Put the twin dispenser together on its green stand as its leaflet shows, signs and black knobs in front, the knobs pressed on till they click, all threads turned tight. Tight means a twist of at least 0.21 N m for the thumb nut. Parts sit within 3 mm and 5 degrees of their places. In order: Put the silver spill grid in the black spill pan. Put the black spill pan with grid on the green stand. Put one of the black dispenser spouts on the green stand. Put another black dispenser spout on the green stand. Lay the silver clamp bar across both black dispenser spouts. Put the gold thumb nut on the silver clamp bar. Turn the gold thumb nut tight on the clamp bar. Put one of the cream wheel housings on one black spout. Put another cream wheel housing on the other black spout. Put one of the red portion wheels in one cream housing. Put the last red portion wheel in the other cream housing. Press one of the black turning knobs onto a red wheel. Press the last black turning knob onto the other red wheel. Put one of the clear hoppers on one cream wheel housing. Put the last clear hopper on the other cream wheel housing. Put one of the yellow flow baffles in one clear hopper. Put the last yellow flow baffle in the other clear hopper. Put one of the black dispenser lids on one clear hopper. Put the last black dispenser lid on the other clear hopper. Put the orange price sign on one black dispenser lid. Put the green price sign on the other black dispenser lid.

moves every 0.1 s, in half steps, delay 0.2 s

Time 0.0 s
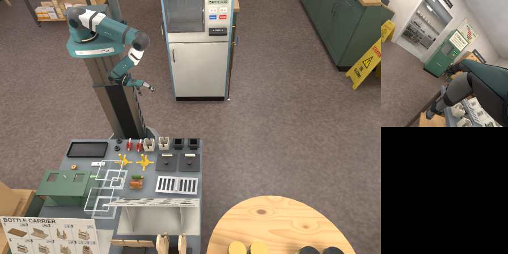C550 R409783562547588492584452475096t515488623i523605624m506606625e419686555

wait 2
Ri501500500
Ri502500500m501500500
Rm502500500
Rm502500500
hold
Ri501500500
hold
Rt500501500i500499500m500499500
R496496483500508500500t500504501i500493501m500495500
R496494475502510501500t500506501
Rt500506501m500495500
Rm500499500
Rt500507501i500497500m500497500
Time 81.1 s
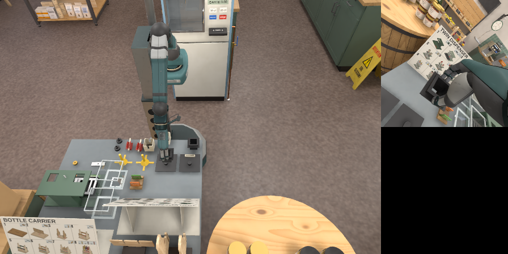C550 R449771433498600499498499400052t515512625i524579625m507580625e449661529

B438500496
B434500495
B431500495
B427500495
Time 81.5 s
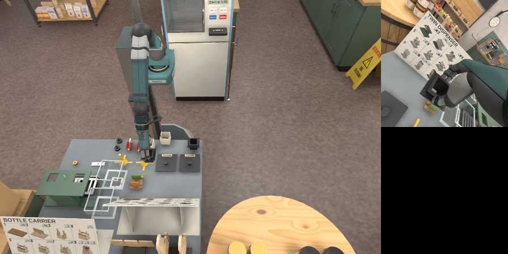C550 R424771434498600499498499400052t515512625i524579625m507580625e425661530

B425501496
B424501495
B424500497
B424500498
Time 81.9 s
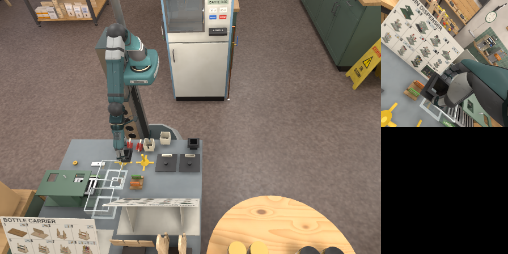C550 R392771435498600499496499400052t515512625i524579625m507580625e395661531

B425500496
B426501495
B429501495
B432500497
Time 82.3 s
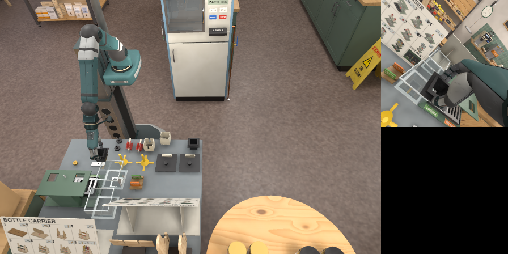C550 R360771436498600499495499400052t515512625i524579625m507580625e363661533

B436500498
B441500497
B446500496
B452500497
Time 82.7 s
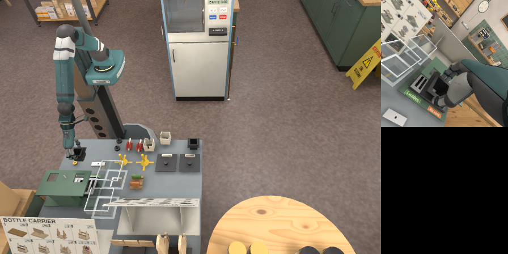C550 R330771438498600499494499400052t515512625i524579625m507580625e334661534

B458500497
B464500498
B471500499
B479500499
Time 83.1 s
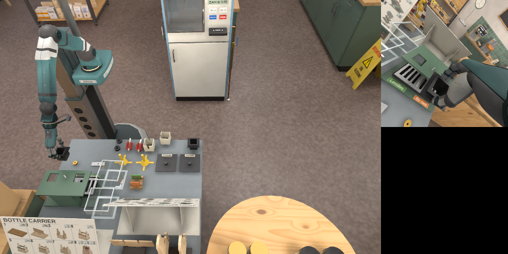C550 R308771440498600499493499400052t515512625i524579625m507580625e313661536

B487500499
hold
hold
hold
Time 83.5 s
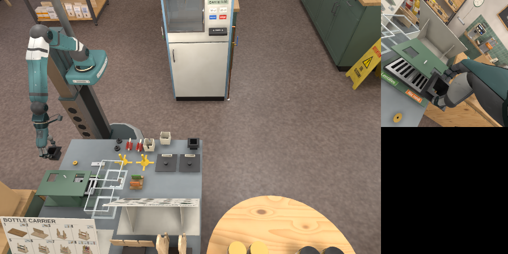C550 R298771441498600499493499400052t515512625i524579625m507580625e304661537

R501508466
R500516433
R502522413500498500500
R503522415
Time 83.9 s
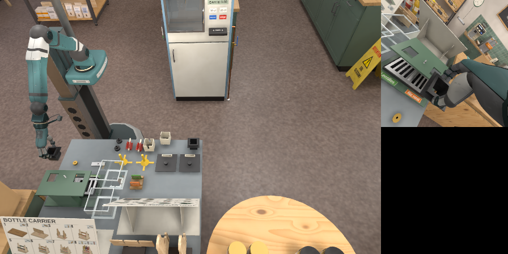C550 R298771438498600499493499400052t515512625i524579625m507580625e303662535

R502520416
R502518422
R502512449
R502504480
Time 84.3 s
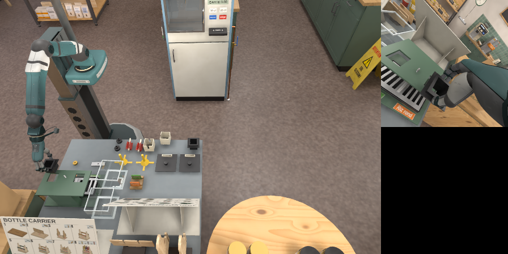C550 R298776421498600500494500400052t515512625i524579625m507580625e303675524

R500498500499500502500
R499498502
hold
hold
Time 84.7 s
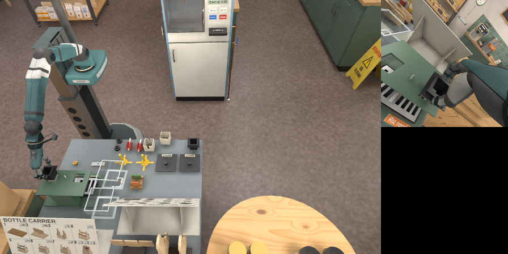C550 R298777415498600499494499400052t515512625i524579625m507580625e303681520

hold
R502498501500500500500
hold
hold
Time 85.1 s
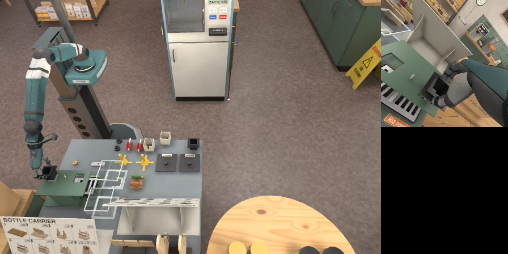C550 R298777414498600499494499400052t515512625i524579625m507580625e303681520

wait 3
R497500500
hold
hold
R500498500
hold
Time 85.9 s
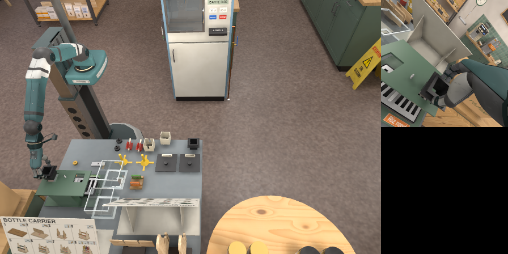C550 R298777414498600499494499400052t515512625i524579625m507580625e303681520

hold
R503500497
R507502495
hold
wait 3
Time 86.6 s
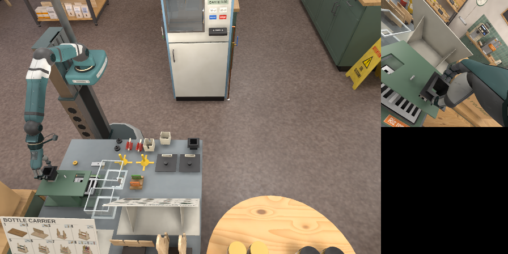C550 R299778414498600499494499400052t515512625i524579625m507580625e303682520

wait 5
R500504500
R502510501
R502516501
R502522501
R500534500
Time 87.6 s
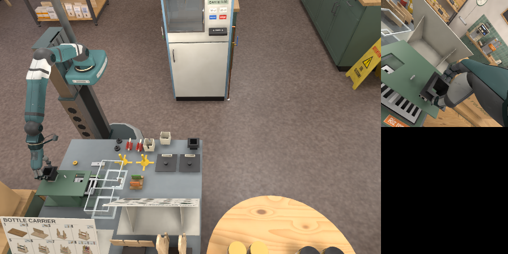C550 R299779414498600499494499400052t515512625i524579625m507580625e303682520

R500546500
R500546500
R500536500
R500520500500500500500
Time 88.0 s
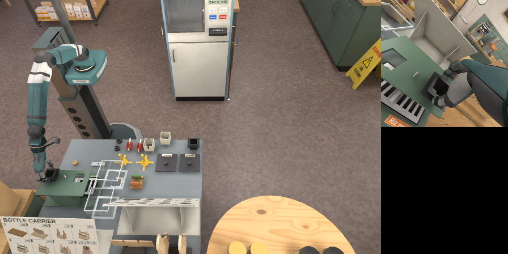C550 R299786414498600499494499400052t515512625i524579625m507580625e303686518

hold
hold
hold
hold
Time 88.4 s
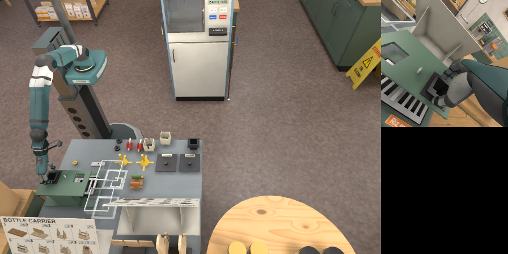C550 R299790414498600499494499400053t515512625i524580625m507580625e303689516

Rt501513499i499494500m500494499
Rt500499500i500499500m500499500
Rt500498500i500502500m500502500
Rt500496500i500504500m500504500
Rt500492500i500510500m500510500
Rm500510500
Rt500496500i500505500m500509500
Rm500502500
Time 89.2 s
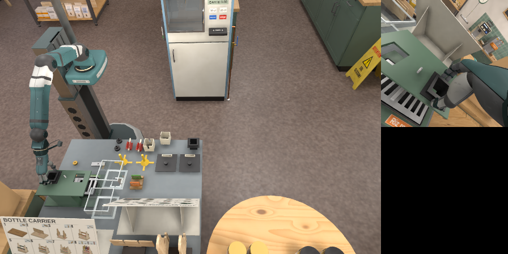C550 R299790414498600499494499400067t515505625i524587626m507587625e303689516

R501484508t500499500i500502500
R500458524
R503452551i500501500
R505472582
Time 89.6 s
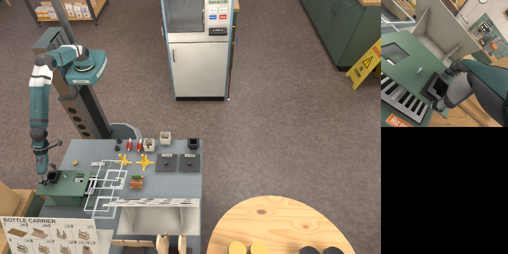C550 R299789415498600500494499400074t515502625i524591625m507591625e303688517

R507498602
R507512607
R505522606503502500500
R505530603
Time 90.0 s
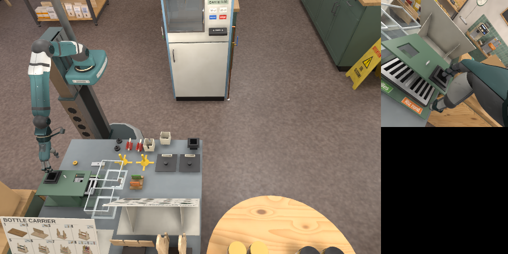C550 R300784432498600499494499400074t515502625i524591625m507591625e304674525

R507538602
R508540600501502498500
R508542600
R505542600
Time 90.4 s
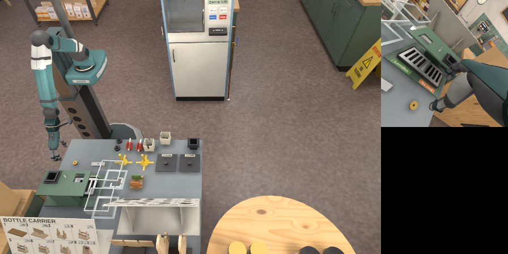C550 R301789451499600499494499400074t515502625i524591625m507591625e304666532

R505542600503502500500
R506542599
R506544599501502498500
R506544599
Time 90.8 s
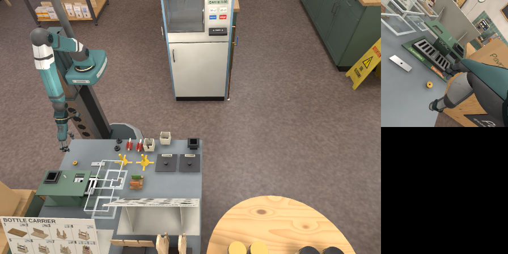C550 R302799474499600500492500400074t515502625i524591625m507591625e304664533

R505532579501502498500
R503516540
R499504510
R500502500
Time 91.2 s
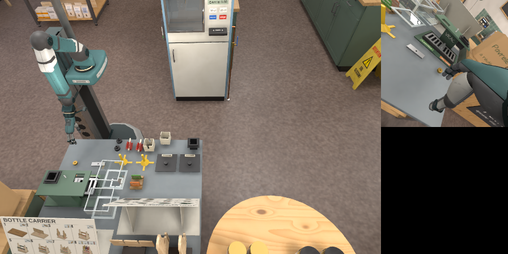C550 R303806492500600500491500400074t515502625i524591625m507591625e303666531

hold
B501500500
B505500500
B512500500
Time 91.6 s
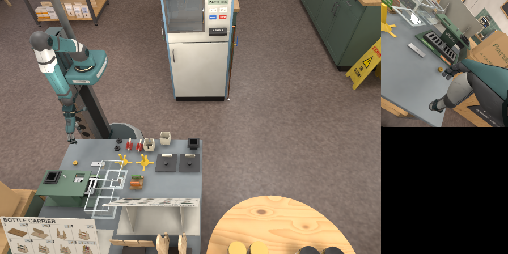C550 R303807492500600500491500400074t515502625i524591625m507591625e303666531

B519500501
B526500502
B533500502
B539500503
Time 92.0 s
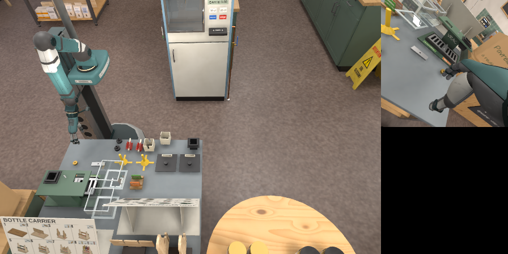C550 R309807491500600500491500400074t515502625i524591625m507591625e308666531

B545500503
B550500504
B555500503
B560500504
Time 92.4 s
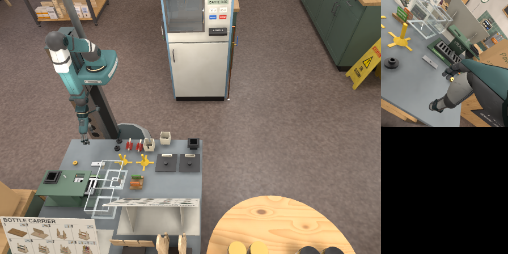C550 R326807490500600500491500400074t515502625i524591625m507591625e323666529

B564500504
B568500505
B571500505
B573501505
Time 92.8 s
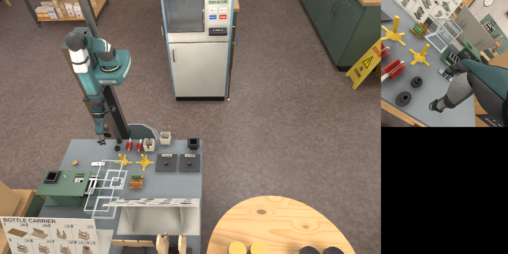C550 R353807488500600500492500400074t515502625i524591625m507591625e348666528

B575501505
B577500503
B578500502
B577500504
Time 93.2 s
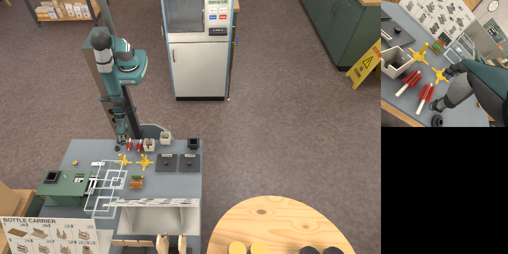C550 R385807487500600500494500400074t515502625i524591625m507591625e379666526

B576501505
B575500505
B574500504
B571500504
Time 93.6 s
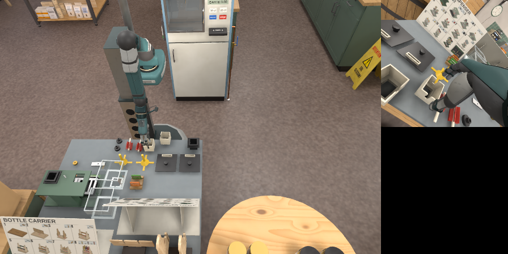C550 R418807486500600500495500400074t515502625i524591625m507591625e412666525

B568501505
B564500504
B561500503
B557500503
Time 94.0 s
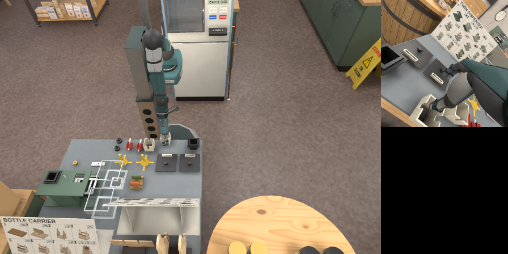C550 R448807485500600500497500400074t515502625i524591625m507591625e442666524

B551500504
B545500503
B539500502
B533500502
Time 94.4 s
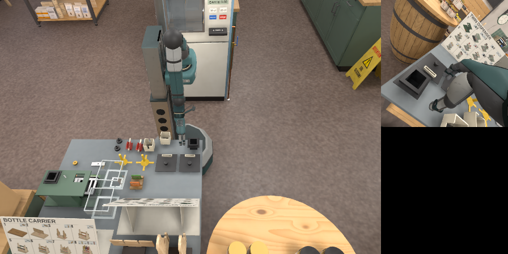C550 R471807484500600500497500400074t515502625i524591625m507591625e466666523

B528500502
B521500502
B514500501
hold
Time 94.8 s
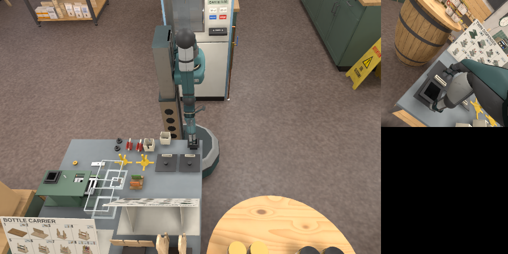C550 R485807484500600500498500400074t515502625i524591625m507591625e481666523

hold
hold
hold
hold
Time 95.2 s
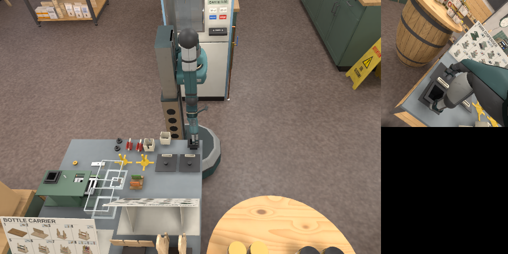C550 R488807484500600500498500400074t515502625i524591625m507591625e485666523

R487514502499502502500
R476524503
R480520504500502503500
hold
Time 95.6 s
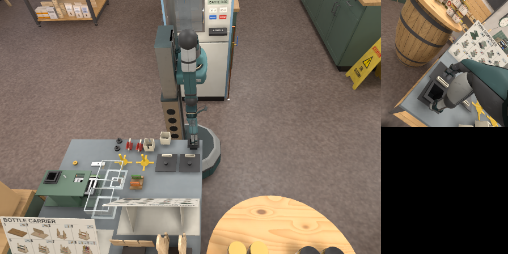C550 R486808485500600500497500400074t515502625i524591625m507591625e484667522

R499502502
hold
hold
hold
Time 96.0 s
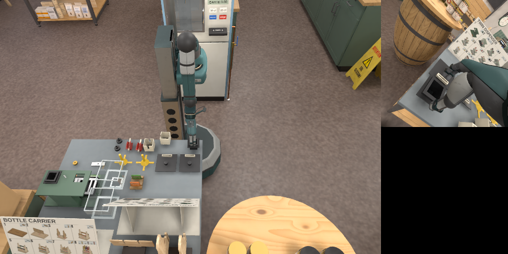C550 R484810485499600500497500400074t515502625i524591625m507591625e483670520

hold
hold
hold
R503500500
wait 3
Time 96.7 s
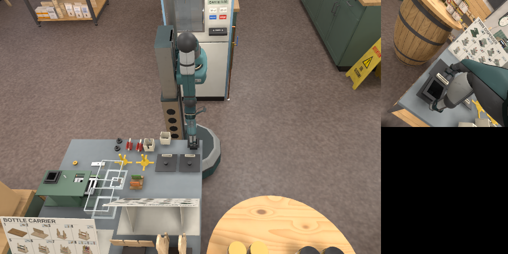C550 R485810485499600500497500400074t515502625i524591625m507591625e483670520

R502514501
R503528500500500500500
R503532500
R501524498
R502514501
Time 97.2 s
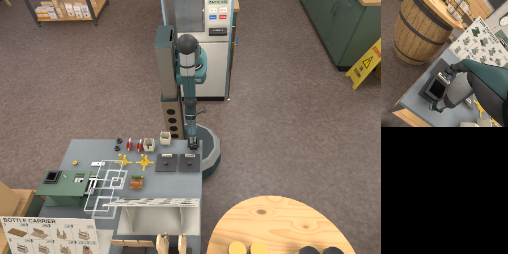C550 R485813485499600500497500400074t515502625i524591625m507591625e483672518

R500504500
hold
Rt500504500i500495500m500495500
hold
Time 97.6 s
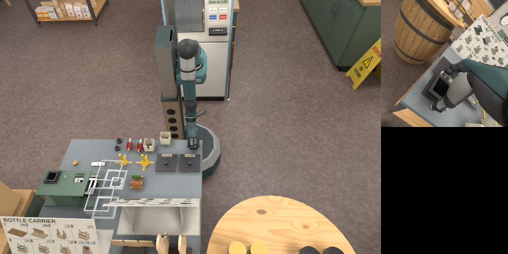C550 R485816485499600500497500400074t515502625i524591625m507591625e483676516

Ri500496500m500495500
Rt500503500i500495500m500495500
Rt500503500i500495500m500495500
Rt500503500i500495500m500495500
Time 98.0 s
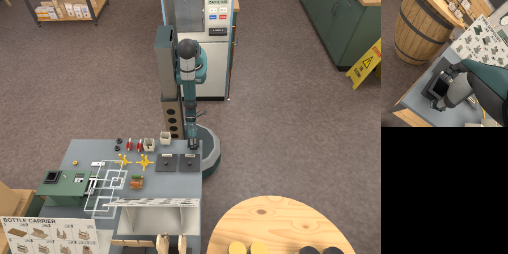C550 R485816485499600500497500400066t515505625i524586625m507586625e483676516

Rt500504500i500495500m500495500
Rt500504500i500495500m500495500
Ri500495500m500495500
Ri500498500m500498500
